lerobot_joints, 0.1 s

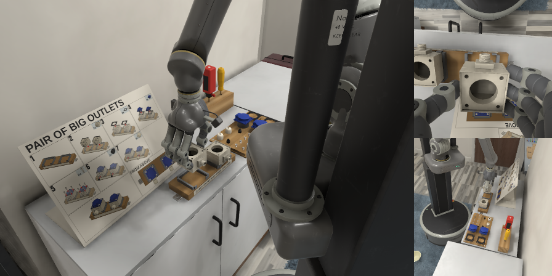R joints -23 30 26 131 -39 27 -66, 350 317 137, 0 1 -100, -71 71 1, 59, tips 0 -41 175, 30 41 178, 0 41 178, -30 41 178. Torso joints 780. Base. Camera -335 336 674, 81 -8 -58, -10 -99 -1
{"j1.pos": -22.5, "j2.pos": 30.4, "j3.pos": 26.3, "j4.pos": 130.6, "j5.pos": -39.5, "j6.pos": 26.6, "j7.pos": -65.8, "grip.pos": 39, "thumb_x.pos": 0.0, "thumb_y.pos": -41.4, "thumb_z.pos": 175.3, "index_x.pos": 30.3, "index_y.pos": 40.7, "index_z.pos": 177.8, "middle_x.pos": 0.0, "middle_y.pos": 40.7, "middle_z.pos": 177.7, "ring_x.pos": -30.3, "ring_y.pos": 40.7, "ring_z.pos": 177.9, "t1.pos": 780.0, "forward.pos": 0.0, "left.pos": 0.0, "turn_left.pos": 0.0}

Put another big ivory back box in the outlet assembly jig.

{"j1.pos": -23.2, "j2.pos": 30.2, "j3.pos": 25.8, "j4.pos": 130.4, "j5.pos": -40.0, "j6.pos": 27.2, "j7.pos": -65.6, "grip.pos": 29, "thumb_x.pos": 0.0, "thumb_y.pos": -22.4, "thumb_z.pos": 171.3, "index_x.pos": 30.3, "index_y.pos": 29.3, "index_z.pos": 175.9, "middle_x.pos": 0.0, "middle_y.pos": 29.3, "middle_z.pos": 175.7, "ring_x.pos": -30.3, "ring_y.pos": 29.3, "ring_z.pos": 176.0, "t1.pos": 780.1, "forward.pos": 0.2, "left.pos": 0.0, "turn_left.pos": 0.0}
